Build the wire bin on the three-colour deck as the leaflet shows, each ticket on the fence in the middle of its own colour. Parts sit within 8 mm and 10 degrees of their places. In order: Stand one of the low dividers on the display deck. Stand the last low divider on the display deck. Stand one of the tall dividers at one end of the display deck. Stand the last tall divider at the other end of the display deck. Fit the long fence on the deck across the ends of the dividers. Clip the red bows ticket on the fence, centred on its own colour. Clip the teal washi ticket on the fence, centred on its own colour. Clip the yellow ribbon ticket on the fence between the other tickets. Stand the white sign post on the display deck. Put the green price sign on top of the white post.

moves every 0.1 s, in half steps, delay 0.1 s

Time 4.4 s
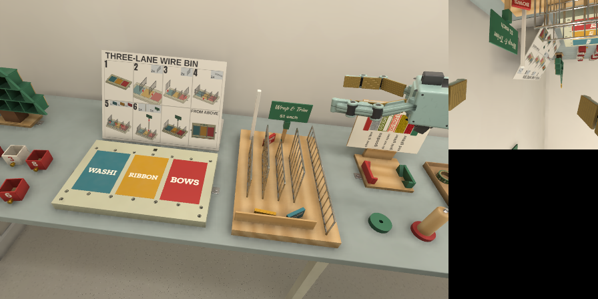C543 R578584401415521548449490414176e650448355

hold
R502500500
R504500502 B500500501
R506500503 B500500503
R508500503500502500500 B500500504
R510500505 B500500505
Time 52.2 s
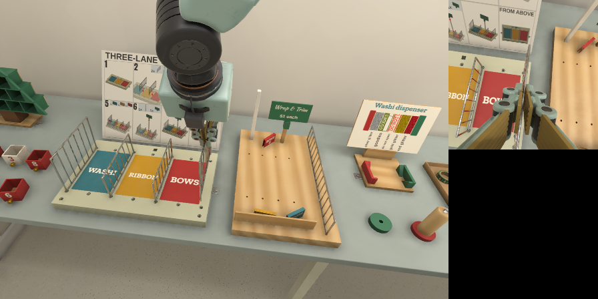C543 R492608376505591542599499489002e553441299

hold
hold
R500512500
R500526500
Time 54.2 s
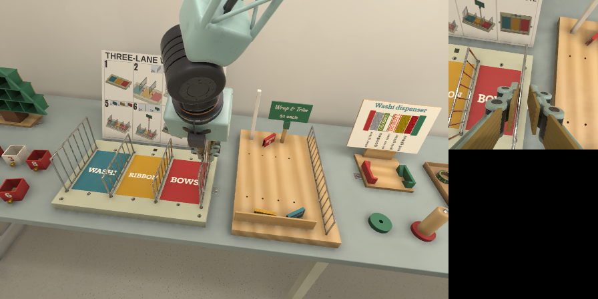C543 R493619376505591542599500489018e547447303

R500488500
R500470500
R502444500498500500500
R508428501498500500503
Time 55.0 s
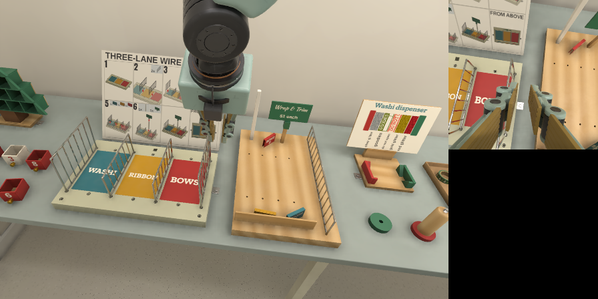C543 R502603377504591541599500490021e560436299

R607516509496502498500
R607516507496502498500
R607516507496502498500
R607518509
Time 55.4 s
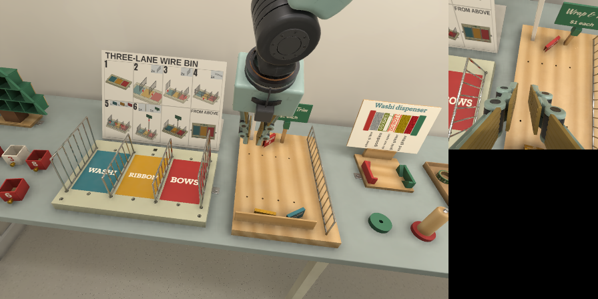C543 R525606378503592538599501490021e572431301

R605518509496500496500
R605516507
R607516509496502498500
R607516509496502498500
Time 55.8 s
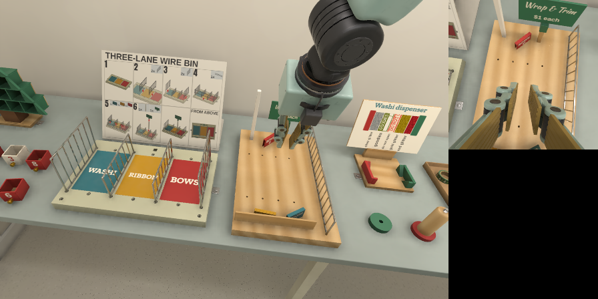C543 R549610380503593536600501490021e583428306

R605516509
R597518508498502496500
R581524505498502496500
R559532505498502496500
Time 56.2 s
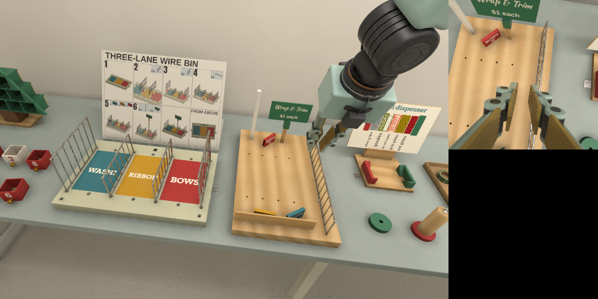C543 R571613382502594533599501490021e594427311

R532542503
R516550503
R506542499
R500526500500500498500
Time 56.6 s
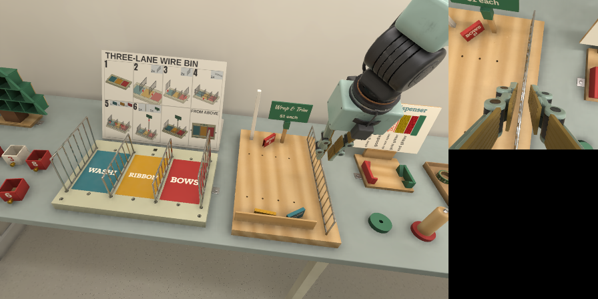C543 R578623383503595532599500489021e595431320

R500512498
hold
hold
hold
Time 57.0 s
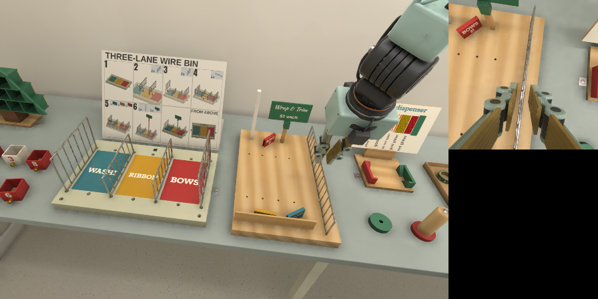C543 R578625383504595532599500489021e593433323

R500510500
R500520500
R498532502
R500538500
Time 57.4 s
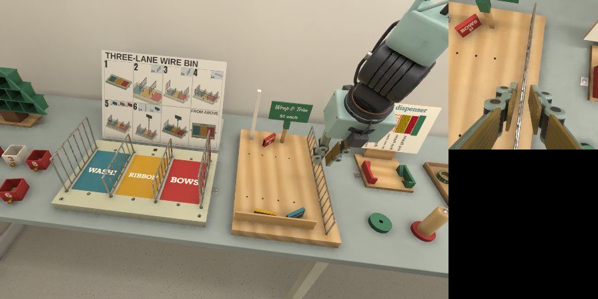C543 R578628383504595532599500489021e592435325

R500536500
R502526500
R500512500
hold
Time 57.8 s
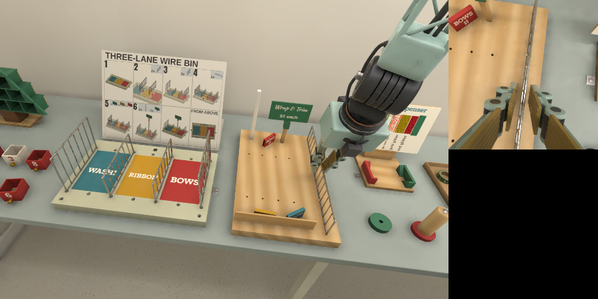C543 R578635383504595532599499489021e588440331

hold
R500502500500500500479
hold
R500500500
